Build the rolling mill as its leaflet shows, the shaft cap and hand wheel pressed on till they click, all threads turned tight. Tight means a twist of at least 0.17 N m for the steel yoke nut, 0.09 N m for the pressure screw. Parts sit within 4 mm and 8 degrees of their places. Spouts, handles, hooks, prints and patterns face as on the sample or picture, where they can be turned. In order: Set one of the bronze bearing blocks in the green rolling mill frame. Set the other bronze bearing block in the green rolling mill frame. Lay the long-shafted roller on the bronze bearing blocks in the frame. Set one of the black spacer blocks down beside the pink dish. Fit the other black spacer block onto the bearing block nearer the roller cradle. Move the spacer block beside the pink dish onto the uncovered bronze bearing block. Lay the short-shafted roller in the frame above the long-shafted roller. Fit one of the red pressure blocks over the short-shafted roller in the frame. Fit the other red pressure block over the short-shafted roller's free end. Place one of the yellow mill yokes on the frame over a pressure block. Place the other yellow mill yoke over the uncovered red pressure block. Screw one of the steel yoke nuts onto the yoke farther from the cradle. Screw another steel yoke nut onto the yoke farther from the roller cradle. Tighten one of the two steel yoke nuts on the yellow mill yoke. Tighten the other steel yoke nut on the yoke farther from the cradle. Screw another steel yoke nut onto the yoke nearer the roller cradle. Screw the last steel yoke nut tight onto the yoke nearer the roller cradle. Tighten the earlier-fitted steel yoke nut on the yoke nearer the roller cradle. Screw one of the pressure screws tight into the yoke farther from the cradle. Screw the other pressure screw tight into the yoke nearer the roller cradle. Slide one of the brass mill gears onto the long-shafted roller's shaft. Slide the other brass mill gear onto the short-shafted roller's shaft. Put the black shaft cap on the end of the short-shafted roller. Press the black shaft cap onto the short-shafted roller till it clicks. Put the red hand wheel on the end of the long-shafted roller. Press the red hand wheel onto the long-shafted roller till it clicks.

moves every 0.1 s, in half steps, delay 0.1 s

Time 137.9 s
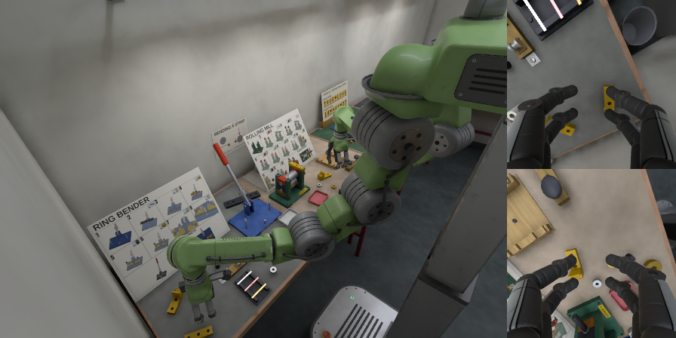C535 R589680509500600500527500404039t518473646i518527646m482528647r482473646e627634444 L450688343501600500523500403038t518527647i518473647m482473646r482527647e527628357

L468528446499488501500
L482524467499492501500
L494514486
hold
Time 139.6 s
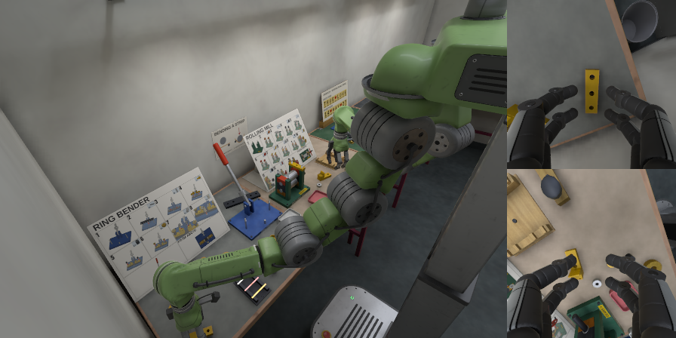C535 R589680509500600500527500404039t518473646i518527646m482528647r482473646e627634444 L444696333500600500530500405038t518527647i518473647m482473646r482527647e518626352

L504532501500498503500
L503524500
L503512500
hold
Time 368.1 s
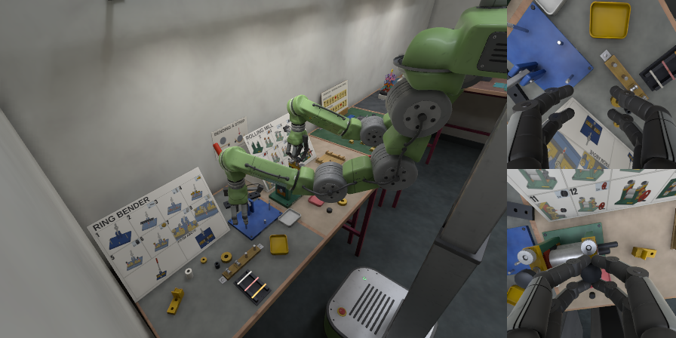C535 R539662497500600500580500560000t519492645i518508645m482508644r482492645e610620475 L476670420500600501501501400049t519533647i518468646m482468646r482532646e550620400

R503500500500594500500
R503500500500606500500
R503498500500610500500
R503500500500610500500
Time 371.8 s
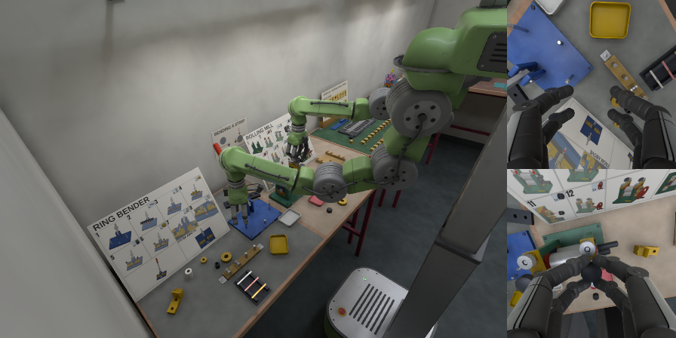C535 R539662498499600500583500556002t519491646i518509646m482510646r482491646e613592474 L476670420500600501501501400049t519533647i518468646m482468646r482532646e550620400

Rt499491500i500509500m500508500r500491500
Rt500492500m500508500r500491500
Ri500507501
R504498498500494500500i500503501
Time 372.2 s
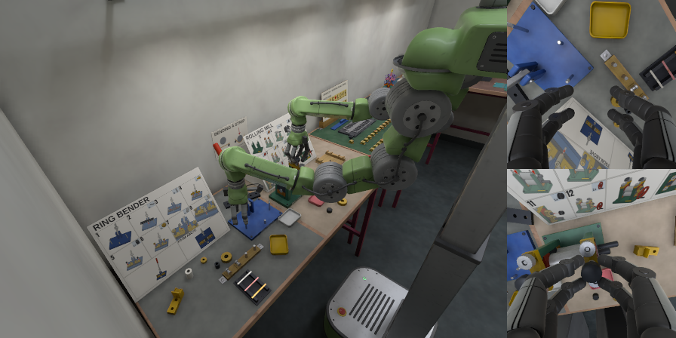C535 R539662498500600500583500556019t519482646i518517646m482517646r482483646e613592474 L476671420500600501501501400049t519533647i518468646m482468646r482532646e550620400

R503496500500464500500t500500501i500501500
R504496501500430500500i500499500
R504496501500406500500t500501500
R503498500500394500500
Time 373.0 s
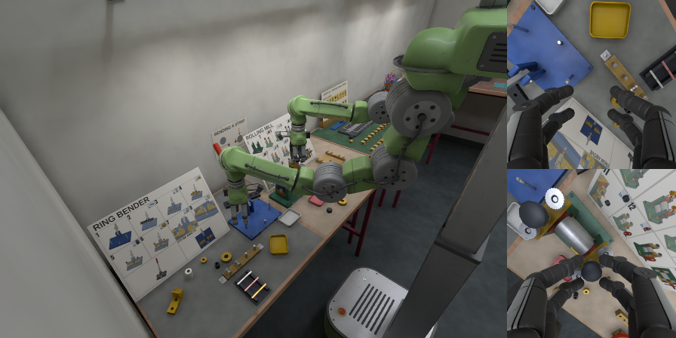C535 R539662498500600500483500599020t519482646i518518647m482519646r482481646e613596475 L476670420500600501501501400049t519533647i518468646m482468646r482532646e550620400

R503498500501390501500
R503498500500390500500
R504500498500388500500
R503498500500388500500
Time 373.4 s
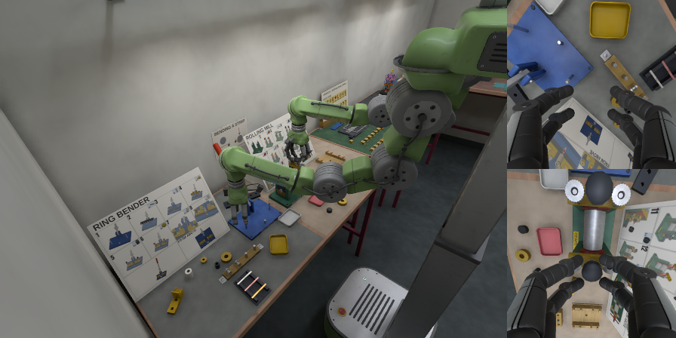C535 R539662498500600500417500555020t519482646i518518647m482519646r482481646e613599474 L476670420500600501501501400049t519533647i518468646m482468646r482532646e550620400

R503500500500390500500
R503498500500390500500
R504500501500390500500
R503498500500390500500
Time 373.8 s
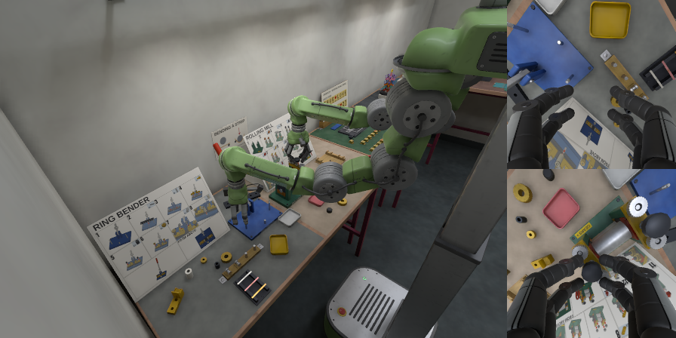C535 R539662498500600500403500477020t519482646i518518647m482519646r482481646e613602474 L476670420500600501501501400049t519533647i518468646m482468646r482532646e550620400

R503498500500390500500
R503498500500390500500
R503498500500388500500
R503498500501388501500
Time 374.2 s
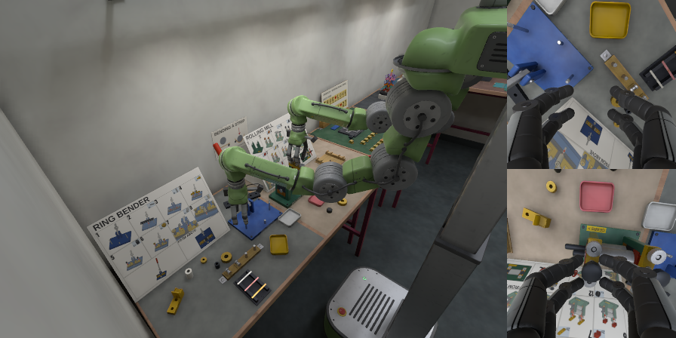C535 R539662498500600500450500414020t519482646i518518647m482519646r482481646e613605475 L476670420500600501501501400049t519533647i518468646m482468646r482532646e550620400

R503500500501390501500
R504500498500390500500
R504498498500390500500
R504498501501390501500
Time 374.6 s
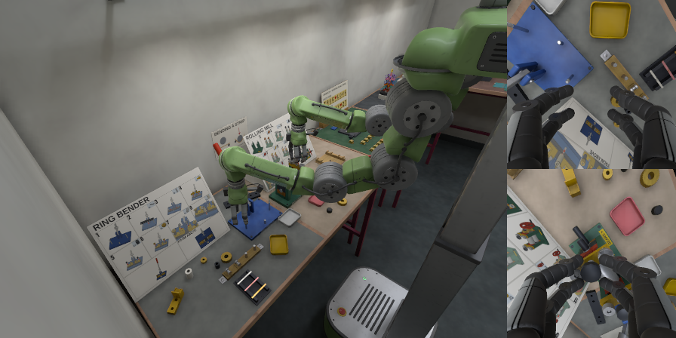C535 R539662498500600500528500404020t519482646i518518647m482519646r482481646e613609475 L476670420500600501501501400049t519533647i518468646m482468646r482532646e550620400

R503498500501388501500
R503498500500388500500
R503498500500390500500
R503500500500390500500
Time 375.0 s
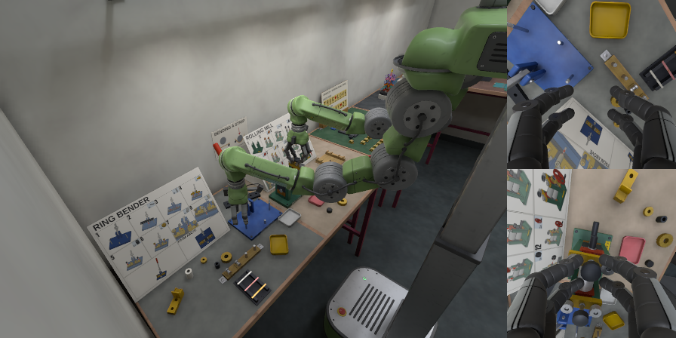C535 R539662498500600500589500455020t519482646i518518647m482519646r482481646e612612475 L476670420500600501501501400049t519533647i518468646m482468646r482532646e550620400

R503498500501390501500
R503498500501392501500
R503498500500410500500
R504498501500428500500
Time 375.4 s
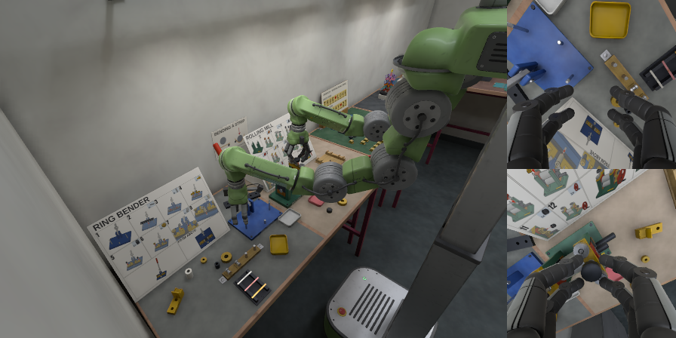C535 R539662498500600500595500532020t519482646i518518647m482519646r482481646e612614475 L476670420500600501501501400049t519533647i518468646m482468646r482532646e550620400

R503498500500444500500
R503500500500468500500
R503498500
R506500500500498500500
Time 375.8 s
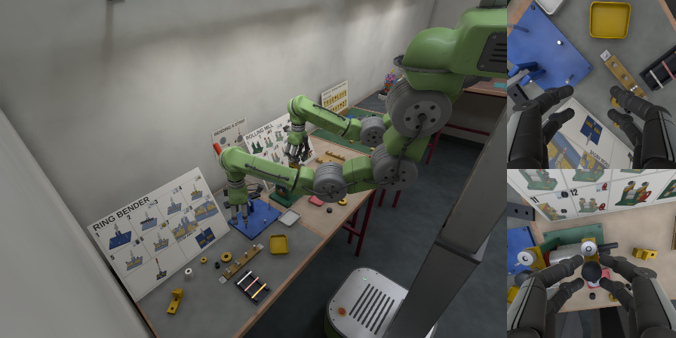C535 R539662498500600500579500561020t519482646i518518647m482519646r482481646e610621475 L476671420500600501501501400049t519533647i518468646m482468646r482532646e550620400

hold
hold
R503498500500502500500t500503500i500496500m500498500r500502500
Rt500505500i500495500m500496500r500504500
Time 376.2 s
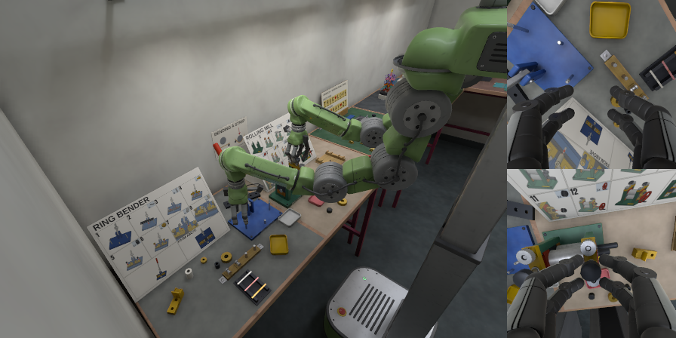C535 R539662498500600500579500561020t519482646i518518647m482519646r482481646e610622475 L476670420500600501501501400049t519533647i518468646m482468646r482532646e550620400

Ri500495500
Rt500505500i500495500m500496500r500504500
Ri500496500m500496500r500504500
R504498498500506500500m500496500r500504500
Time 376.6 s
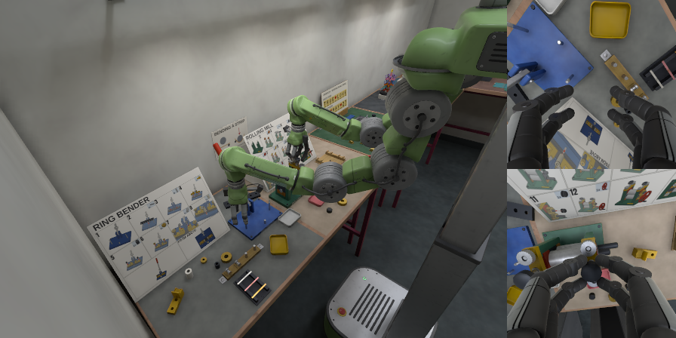C535 R539662498500600500579500561009t519488647i518512647m482514646r482485646e610621475 L476671420500600501501501400049t519533647i518468646m482468646r482532646e550620400

R504498498500536500500t500501500m500499500r500501500
R504500498500570500500t500509496i500487494m500489495r500510495
R504500498500596500500t500514493i500479489m500482491r500518491
R504498498500606500500t500514493i500480489m500482491r500518491e499494499
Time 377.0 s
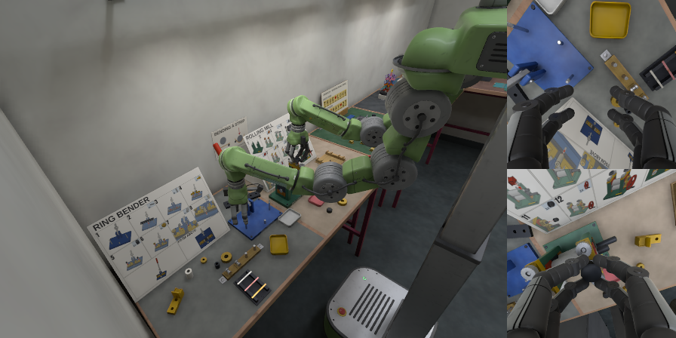C535 R539662498500600500595500530001t519491646i518508646m482509645r482490645e610621475 L476671420500600501501501400049t519533647i518468646m482468646r482532646e550620400

R503496500500610500500i500481491m500485493r500516493
R503496500500610500500t499512495i500481491m500485493r500517493
R503496500500610500500i500480490m500484492r500517492
R503496500500612500500t499511495i500482491m500486493r500516493
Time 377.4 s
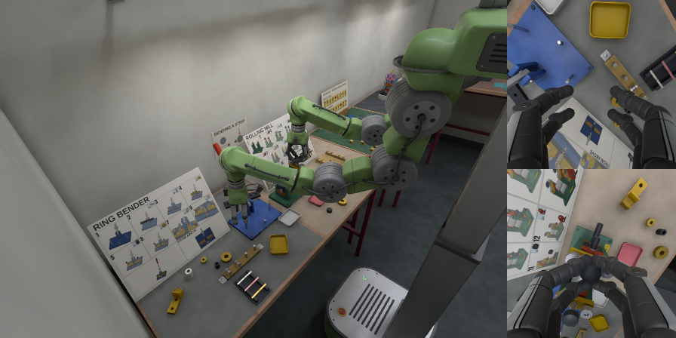C535 R539662498500600500588500452000t520494645i518507645m482506644r482492644e611619475 L476670420500600501502501400049t519533647i518468646m482468646r482532646e550620400

R503496500500612500500t499508496i500486493m500489495r500513494e500490500
R503496500501610501500t498505497i500489495m500492497r500509496
R504498501500610500500t499502499i500492497m500495499r500506498
R504498501500612500500t499501500i500495498m500497499r500504499
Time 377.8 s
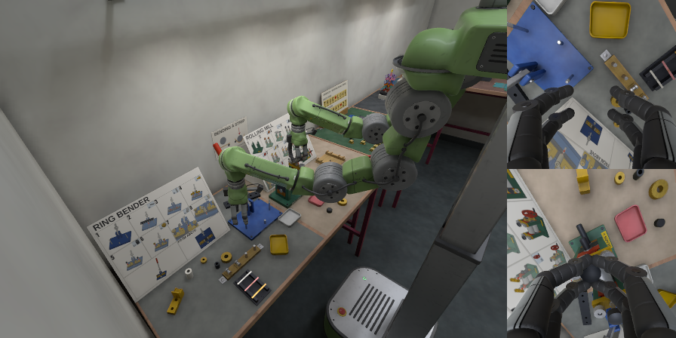C535 R539662497500600500525500403000t520495645i518507645m482507644r482492645e611617475 L476671420500600501502501400049t519533647i518468646m482468646r482532646e550620400

R504498501500610500500t499500500i500496498m500498499r500503499
R504498501500610500500i500497499m500499500r500502500
R504500501500610500500t499498501i500498499m500501500r500501500e500490500
R506500500500610500500i500499499
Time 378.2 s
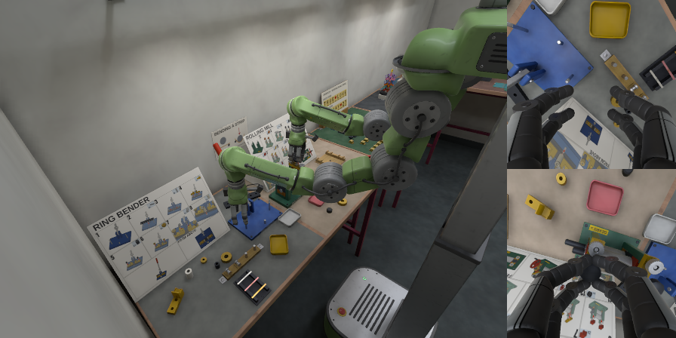C535 R539662498500600500447500415000t520495644i518508646m482508645r482491645e612614475 L476671420500600501502501400049t519533647i518468646m482468646r482532646e550620400

R506500500500612500500t499497501m500501500r500499500
R506500500500612500500i500499500m500501501
R506500500500610500500i500499500m500501501
R506500500500610500500m500499500r500501500e500490500
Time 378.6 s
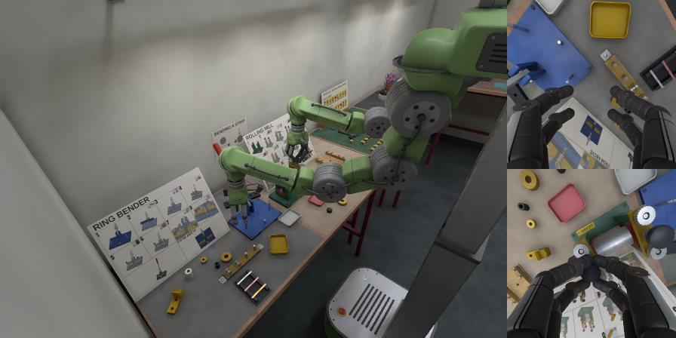C535 R539662498500600500402500481000t520494645i518509646m482509646r482490646e612611475 L476671420500600501501501400049t519533647i518468646m482468646r482532646e550620400

R507500498500610500500t499498501i500498499
R507500498500612500500
R506500500500612500500
R504500498500610500500
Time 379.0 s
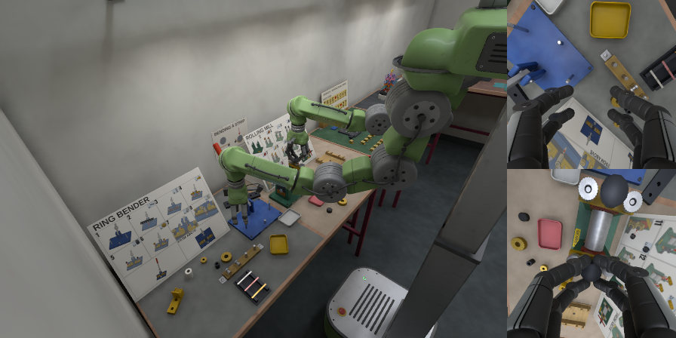C535 R539662498500600500419500558001t519492645i518510646m482510646r482490646e612608475 L476671420500600501501501400049t519533647i518468646m482468646r482532646e550620400

R504500498500610500500m500499499e500488500
R504500498500610500500
R504500498500610500500
R504500498501612501500t499501500i500496499m500498499
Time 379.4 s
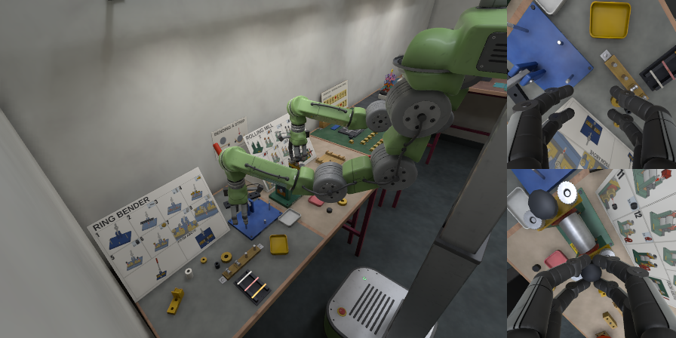C535 R539662498501600500486500599002t519492646i518510646m482510646r482490646e612604475 L476670420500600501501501400049t519533647i518468646m482468646r482532646e550620400

R504500498501612501500i500495498m500497499r500502499
R504500498500608500500m500496499r500503499e499488501
R504500498500600500500m500497499r500502499
R504500498500588500500i500496499
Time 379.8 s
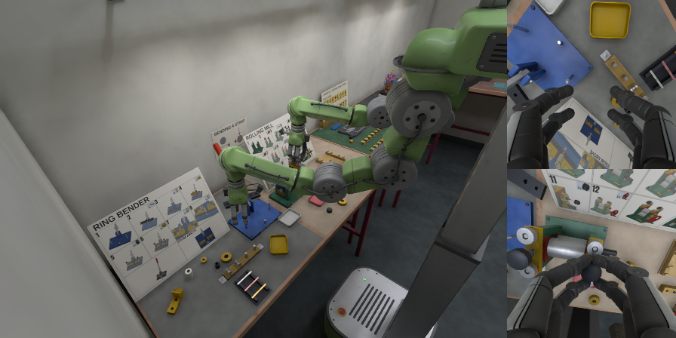C535 R539662498500600500561500579001t519492646i518509646m482510646r482491646e613601474 L476670420500600501501501400049t519533647i518468646m482468646r482532646e550620400

R504500498500554500500t499500500i500497499m500499500r500501500
R504500498500520500500i500498499
Rr500501500
Rr500500499
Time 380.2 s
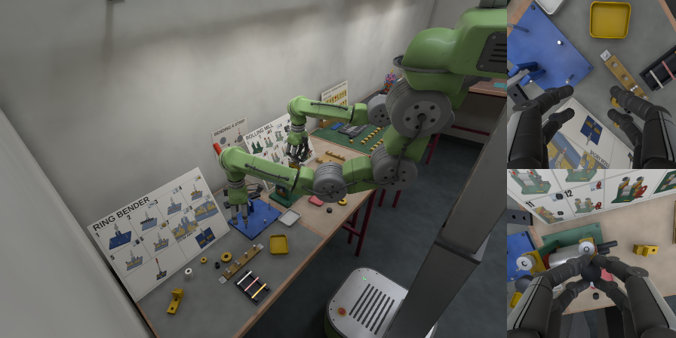C535 R539662498500600500584500554002t519492646i518509646m482510646r482490646e613599474 L476670420500600501501501400049t519533647i518468646m482468646r482532646e550620400

Rt499500500m500499500r500499500
Rt499497500i500501500m500502500r500498500
Rt499493501i500506501m500506501r500494501
Rt499491501i500509501m500508501r500492501
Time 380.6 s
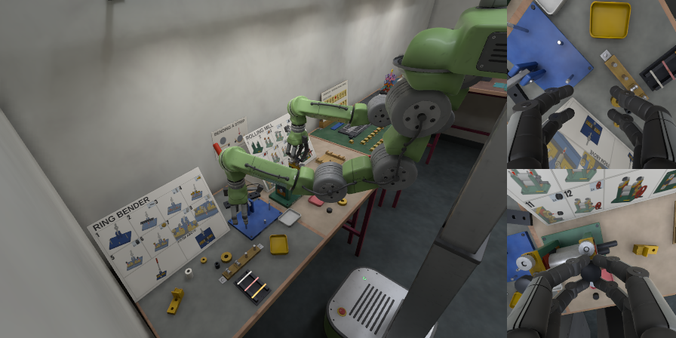C535 R539662498500600500584500554004t519490646i518510646m482510646r482489646e613599474 L476670420500600501501501400049t519533647i518468646m482468646r482532646e550620400

Rt500493500i500508500m500507500
R503498500t500496500
Rm500502500
hold
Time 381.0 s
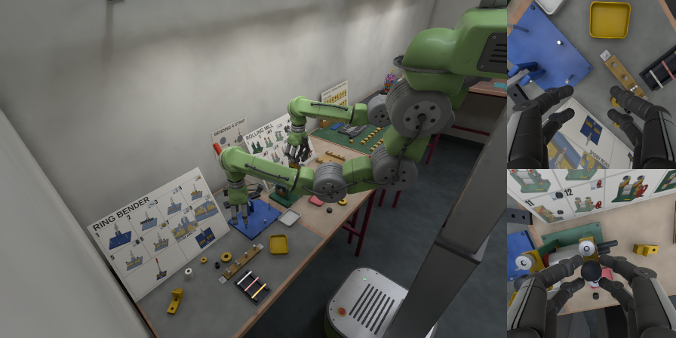C535 R539662497500600500584499555021t518482647i518518646m482518646r482482647e613599474 L476670420500600501502501400049t519533647i518468646m482468646r482532646e550620400

R501498501499494501500
R503498500500466500500
R503498500500432500500
R503498500500408500500
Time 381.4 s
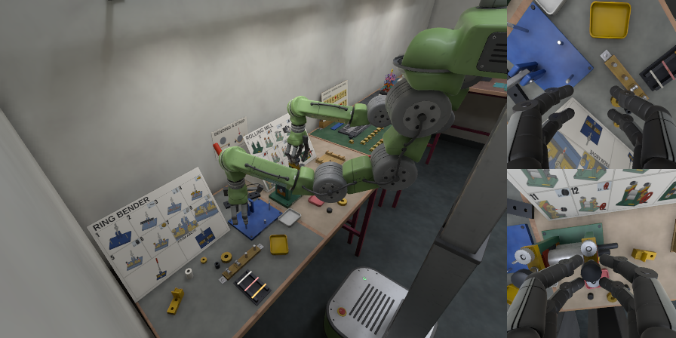C535 R539662498500600500573500568022t518481647i518519646m482518647r482482647e613599474 L476670420500600501501501400049t519533647i518468646m482468646r482532646e550620400

R504498501500398500500e499522501 Le497498500
R503498500499396501500
R504500498500394500500
R503498500500394500500
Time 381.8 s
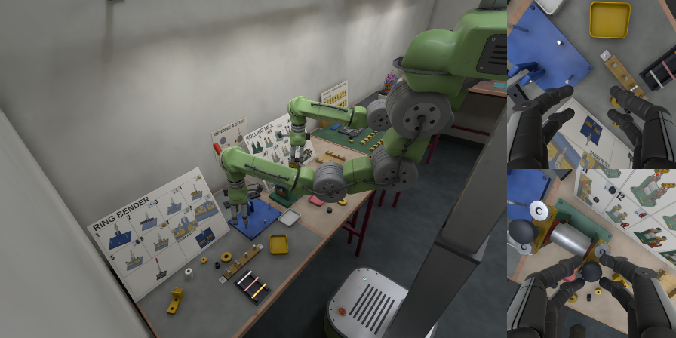C535 R539662498500600500508500600022t518481647i518519646m482519647r482482647e613603474 L476671420500600501501501400049t519533647i518468646m482468646r482532646e550620400

R503500500500394500500
R504500501500394500500
R504498498500394500500
R503498500500394500500
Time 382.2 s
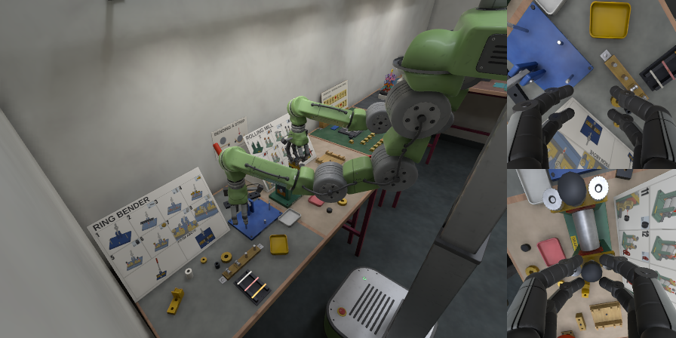C535 R539662498500600500435500576022t518481647i518519646m482519647r482482647e613606474 L476671420500600501501501400049t519533647i518468646m482468646r482532646e550620400

R503500500500394500500
R503498500500394500500
R503498500500394500500
R503498500500392500500
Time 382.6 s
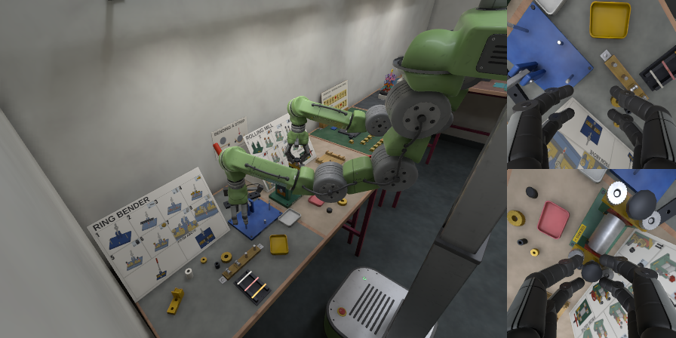C535 R539662498500600500400500509022t518481647i518519646m482519647r482482647e613609474 L476670420500600501501501400049t519533647i518468646m482468646r482532646e550620400

R503498500500394500500
R503498500500394500500
R503500500499394499500
R503500500500394500500
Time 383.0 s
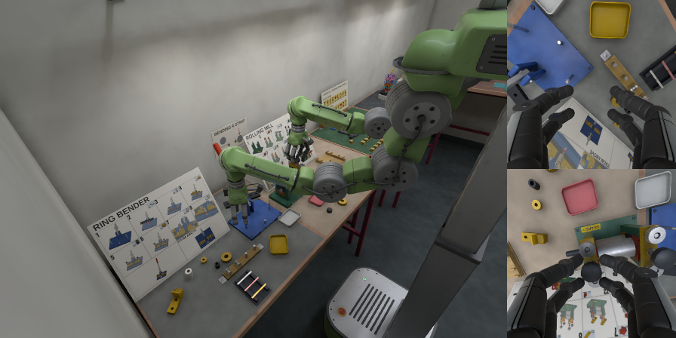C535 R539662498500600500423500436022t518481647i518519646m482519647r482482647e612611475 L476670420500600501501501400049t519533647i518468646m482468646r482532646e550620400

R504498501500394500500
R504498498500394500500
R503498500500394500500
R503500500500402500500
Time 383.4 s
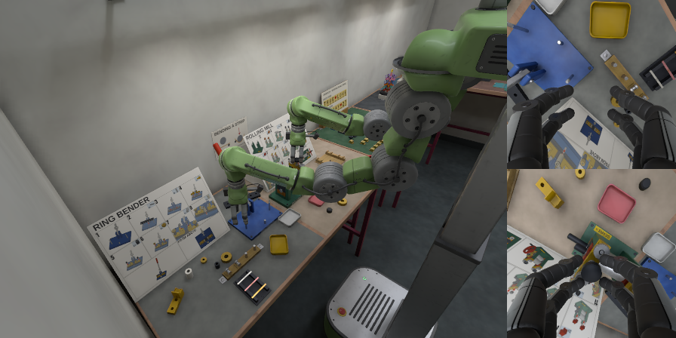C535 R539662498500600500491500400022t518481647i518519646m482519647r482482647e612614475 L476670420500600501501501400049t519533647i518468646m482468646r482532646e550620400

R503498500500416500500
R503498500500450500500
R504498498500482500500
hold
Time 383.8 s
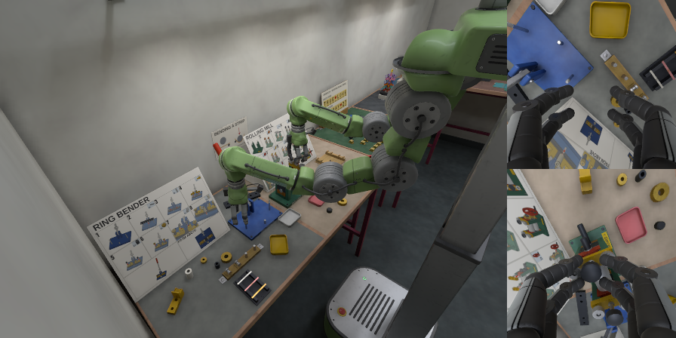C535 R539662498500600500539500408022t518481647i518519646m482519647r482482647e611615475 L476671420500600501501501400049t519533647i518468646m482468646r482532646e550620400

hold
Rt500503500i500498500m500497500r500503500
R503500503500498503500t500505500i500495500m500495500r500505500
Rt500505500m500495500r500505500
R503498500500500500500t500505500i500495500m500495500r500505500
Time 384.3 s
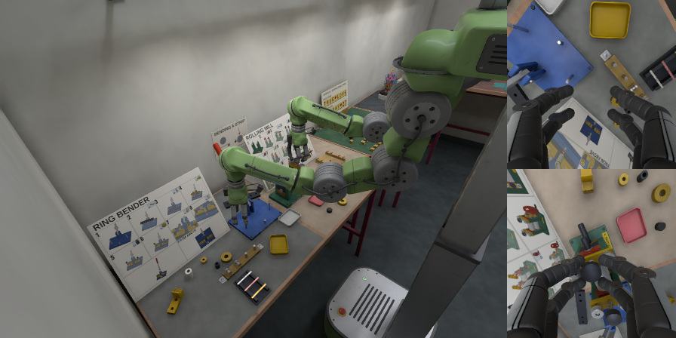C535 R539662498499600500540500409015t518485647i518516646m482515647r482485647e612616475 L476670420500600501501501400049t519533647i518468646m482468646r482532646e550620400

Rt500504500i500495500m500496500r500504500
R503498500500506500500t500503498i500496498m500495498r500505498
R503500500500534500500t500510495i500486494m500486493r500515493
R504500498500568500500t500512494i500484492m500483491r500517491
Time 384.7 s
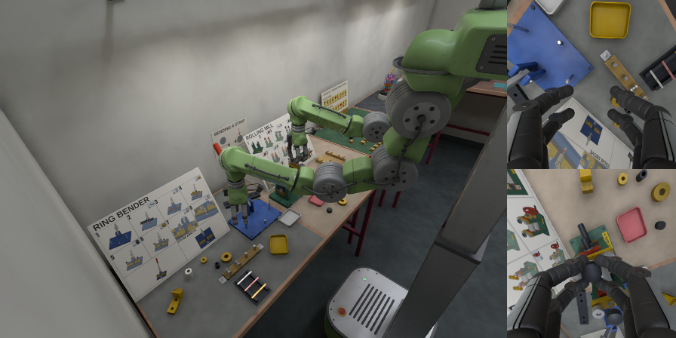C535 R539662498500600500536500407007t518489646i518511646m482511646r482489646e611616475 L476671420500600501501501400049t519533647i518468646m482468646r482532646e550620400

R503498500500592500500m500484493r500515493
R504496501500602500500t499511495i500484492m500483492r500518491
R504496501499606501500t499512494i500482491m500482491r500519490
R504496501500608500500t499513494i500481490m500481490r500521489
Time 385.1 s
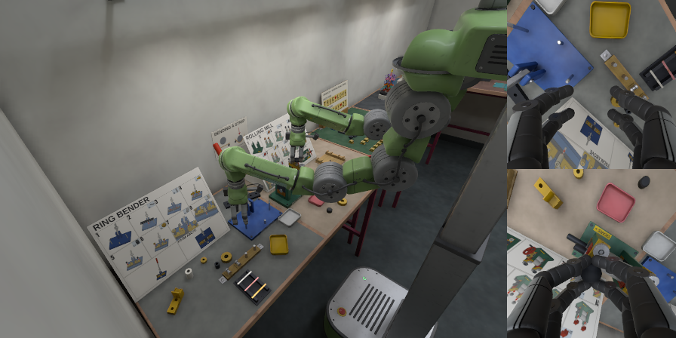C535 R539663498500600500470500405000t519494644i518508644m482507644r482493644e612613475 L476671420500600501502501400049t519533647i518468646m482468646r482532646e550620400

R504496498500608500500t499511495i500482491m500482491r500519490
R504496498500608500500t499510495i500483492m500483492r500518491
R504496498499608501500t499508496i500485493m500485493r500516492e500490500
R506496500500608500500t499507497i500487494m500487494r500514494
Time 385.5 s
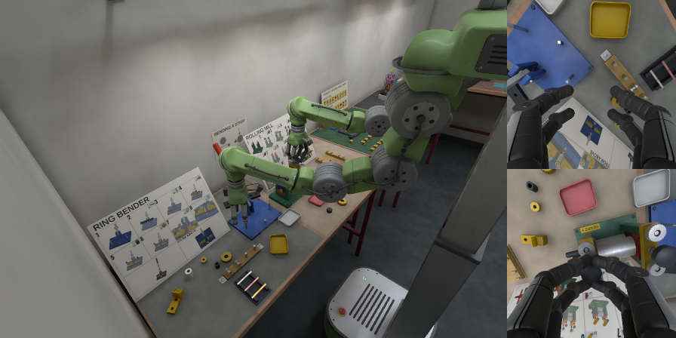C535 R539663498500600500411500455000t520495644i518508644m482506644r482493645e612609475 L476671420500600501501500400049t519533647i518468646m482468646r482532646e550620400

R504496498500606500500t499506498i500488495m500489495r500513495
R504496498500606500500t499505498i500490496m500490496r500511496
R504498498500598500500t499504498i500491497m500491497r500510496
R504498498500584500500t499503499i500493498m500494498r500507497
